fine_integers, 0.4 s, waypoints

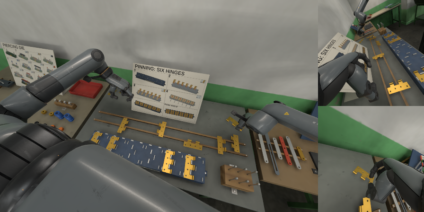R 590 -231 67, 2 7 -100, 92 -39 -1, 5, tips 17 31 108, 25 62 109, 6 44 75, -13 40 67. L 399 379 178, -21 -6 -98, -36 93 2, 30, tips 17 -15 108, 27 -78 109, 6 -44 75, -13 -40 67. Base. Head 26 54. Camera 116 32 675, 53 26 -81, 44 -90 0
59033,-23129,6658,-25747,-17133,-865,537,1714,3067,10773,2527,6155,10905,560,4352,7458,-1311,4023,6657,39863,37929,17804,5410,-28738,240,2972,1684,-1457,10832,2680,-7769,10924,560,-4390,7478,-1311,-4033,6668,0,0,0,4504,9401

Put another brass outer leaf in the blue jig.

61812,-24401,3893,-27069,-14939,-989,532,1701,3049,10781,2509,6122,10876,560,4363,7389,-1314,4033,6641,39874,37941,17786,5409,-28731,247,2998,1694,-1494,10825,2688,-7752,10919,560,-4416,7502,-1326,-4078,6647,1,1,0,4508,9393
